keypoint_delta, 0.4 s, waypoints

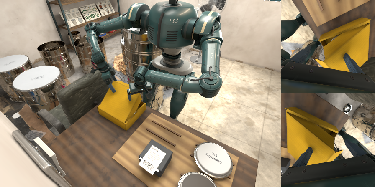R -191 607 773, 29 96 2, -7 0 100, 107. L -27 608 657, -8 96 28, -96 0 -28, 107. Base. Camera 763, -2 66 75, 100 3 0

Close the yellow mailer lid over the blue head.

R502504501491502504553482491 L501503503507503491472483545
